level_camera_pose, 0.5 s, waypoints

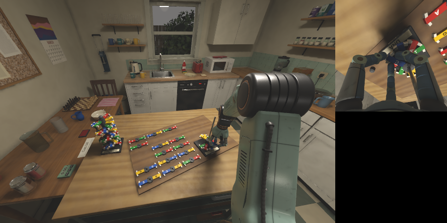R 313 587 481, 1 100 1, -69 0 73, 23, tips 0 -20 145, 17 9 144, -17 9 144. Base. Head -25 35. Camera 1573, 0 57 82, 100 0 0
R578647370501600501431500573023t500500500i500500500m500500500 B500500500 E500500

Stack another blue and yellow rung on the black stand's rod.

R578642369501600500432501573033t500495502i504503502m496503502 E501500
